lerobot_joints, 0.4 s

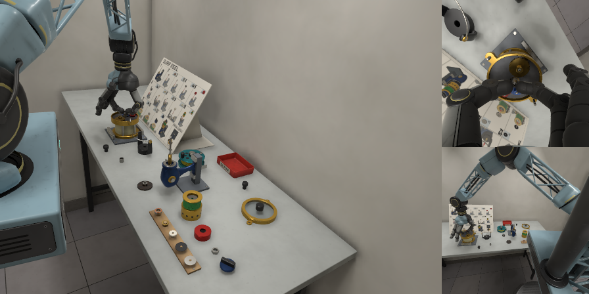R joints -54 55 15 82 -17 46 -67, 401 702 99, 0 0 -100, -80 61 0, 4, tips 0 -16 158, 30 95 176, 0 11 160, -30 105 172. Torso joints 579. Camera 199 -487 603, 43 77 -47, 90 -43 11
{"j1.pos": -54.4, "j2.pos": 55.1, "j3.pos": 15.4, "j4.pos": 81.9, "j5.pos": -17.4, "j6.pos": 45.6, "j7.pos": -67.0, "grip.pos": 3, "thumb_x.pos": 0.0, "thumb_y.pos": -16.3, "thumb_z.pos": 158.4, "index_x.pos": 30.3, "index_y.pos": 94.8, "index_z.pos": 176.1, "middle_x.pos": 0.0, "middle_y.pos": 10.8, "middle_z.pos": 160.4, "ring_x.pos": -30.3, "ring_y.pos": 104.8, "ring_z.pos": 172.4, "t1.pos": 578.8}

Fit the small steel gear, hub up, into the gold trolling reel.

{"j1.pos": -54.5, "j2.pos": 55.5, "j3.pos": 15.3, "j4.pos": 81.8, "j5.pos": -17.6, "j6.pos": 45.1, "j7.pos": -66.9, "grip.pos": 0, "thumb_x.pos": 0.0, "thumb_y.pos": -11.4, "thumb_z.pos": 155.4, "index_x.pos": 30.3, "index_y.pos": 94.7, "index_z.pos": 176.1, "middle_x.pos": 0.0, "middle_y.pos": 4.1, "middle_z.pos": 156.1, "ring_x.pos": -30.3, "ring_y.pos": 108.2, "ring_z.pos": 169.9, "t1.pos": 578.8}
